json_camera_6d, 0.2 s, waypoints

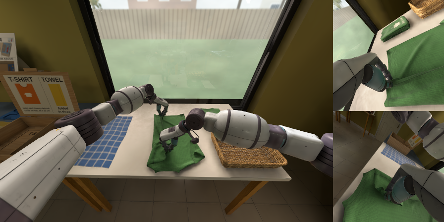R 7 213 629, -5 82 57, -99 -13 10, 0, tips 20 46 154, 25 65 155, 6 60 154. L -38 26 920, -6 79 61, -93 18 -32, 0, tips 22 -50 154, 29 -68 155, 5 -61 155. Base. Head 0 35. Camera 581, 0 -82 -57
{"right": {"position": [0.007, 0.213, 0.629], "rotation": [-0.159, 0.562, -0.812, -0.986, -0.128, 0.104], "gripper": 0.000, "thumb": [0.020, 0.046, 0.154], "index": [0.025, 0.065, 0.155], "middle": [0.006, 0.060, 0.154]}, "left": {"position": [-0.038, 0.026, 0.920], "rotation": [0.365, 0.584, -0.725, -0.929, 0.180, -0.323], "gripper": 0.000, "thumb": [0.022, -0.050, 0.154], "index": [0.029, -0.068, 0.155], "middle": [0.005, -0.061, 0.155]}, "base": [0.000, 0.000, 0.000], "head": [0.000, 0.609]}

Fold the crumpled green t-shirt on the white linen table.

{"right": {"position": [0.016, 0.215, 0.637], "rotation": [-0.164, 0.560, -0.812, -0.984, -0.148, 0.096], "gripper": 0.000, "thumb": [0.025, 0.077, 0.142], "index": [0.029, 0.043, 0.147], "middle": [0.007, 0.053, 0.150]}, "left": {"position": [-0.032, 0.029, 0.922], "rotation": [0.363, 0.585, -0.725, -0.928, 0.157, -0.338], "gripper": 0.000, "thumb": [0.025, -0.077, 0.142], "index": [0.029, -0.049, 0.148], "middle": [0.006, -0.052, 0.150]}, "base": [0.000, 0.000, 0.000], "head": [-0.001, 0.609]}
